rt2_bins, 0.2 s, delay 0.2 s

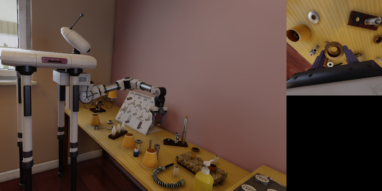R 618 -425 204, 1 -2 -100, 95 -30 2, 58. Base. Camera -281 -1355 637, 61 77 -19, 79 -61 9

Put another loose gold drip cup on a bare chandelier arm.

0 143 157 145 128 128 129 126 128 128 128
